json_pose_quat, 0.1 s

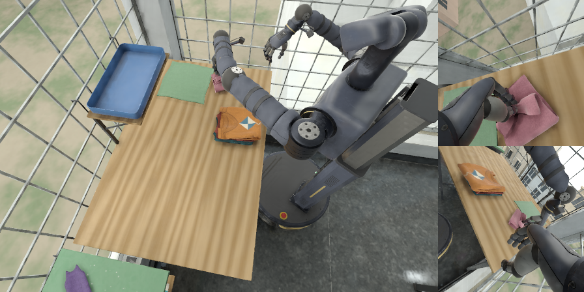R 451 -210 128, 0 0 -100, 42 91 0, 38, tips 15 20 124, 21 73 126, 4 73 125, -13 74 121, -27 75 109. L 630 -25 38, -39 27 -88, -73 50 47, 0, tips 15 -38 125, 21 -53 126, 5 -53 126, -13 -47 122, -28 -49 109. Base. Camera 24 641 934, 33 -32 -89, -73 -68 -2
{"right": {"position": [0.451, -0.210, 0.128], "rotation": [0.001, 0.213, 0.977, 0.000], "gripper": 0.038, "thumb": [0.015, 0.020, 0.124], "index": [0.021, 0.073, 0.126], "middle": [0.004, 0.073, 0.125], "ring": [-0.013, 0.074, 0.121], "little": [-0.027, 0.075, 0.109]}, "left": {"position": [0.630, -0.025, 0.038], "rotation": [0.113, 0.451, -0.859, -0.214], "gripper": 0.000, "thumb": [0.015, -0.038, 0.125], "index": [0.021, -0.053, 0.126], "middle": [0.005, -0.053, 0.126], "ring": [-0.013, -0.047, 0.122], "little": [-0.028, -0.049, 0.109]}, "base": [0.000, 0.000, 0.000]}

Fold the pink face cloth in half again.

{"right": {"rotation": [0.001, 0.214, 0.977, 0.000], "gripper": 0.037, "little": [-0.027, 0.076, 0.109]}, "left": {"position": [0.630, -0.026, 0.038], "rotation": [0.113, 0.450, -0.859, -0.214], "thumb": [0.016, -0.044, 0.121], "index": [0.021, -0.055, 0.124], "middle": [0.004, -0.059, 0.125], "ring": [-0.013, -0.059, 0.122], "little": [-0.029, -0.063, 0.110]}}
